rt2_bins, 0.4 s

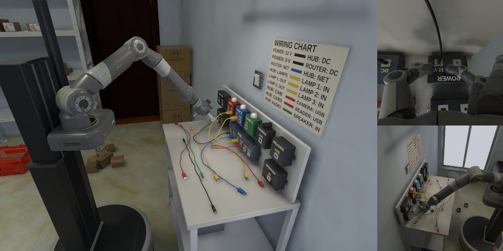R 739 413 71, 67 17 -72, -19 98 6, 22, tips 0 -24 158, 30 125 157, 0 22 160, -30 123 158. Camera 507 -860 671, 4 89 -45, 100 -4 -1

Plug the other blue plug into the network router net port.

0 118 127 145 125 160 135 218 128 128 128 128 128 128 128 128 128 128 128 128
